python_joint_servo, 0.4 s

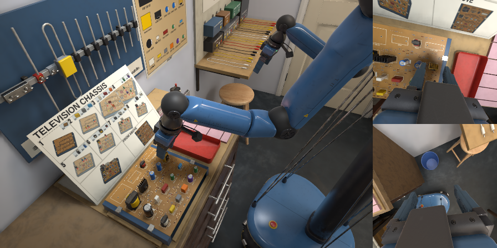R joints -10 -3 122 -3 -102 9, 456 -159 117, 30 0 -96, 0 -100 0, 94. L joints 41 15 97 8 -99 -28, 467 519 105, 26 5 -96, 20 -98 0, 45. Torso joints 811. Base. Camera 64 842 707, 49 -53 -69, -76 -64 -4
right.servo_j([-0.179, -0.052, 2.121, -0.052, -1.774, 0.157])
right.gripper.move(0.094)
left.servo_j([0.724, 0.268, 1.691, 0.133, -1.724, -0.482])
left.gripper.move(0.045)
torso.move(0.811)
base.move(0.000, 0.000, 0.000)

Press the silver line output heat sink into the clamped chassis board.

right.servo_j([-0.178, -0.052, 2.121, -0.052, -1.774, 0.156])
left.servo_j([0.597, 0.252, 1.741, 0.103, -1.747, -0.360])
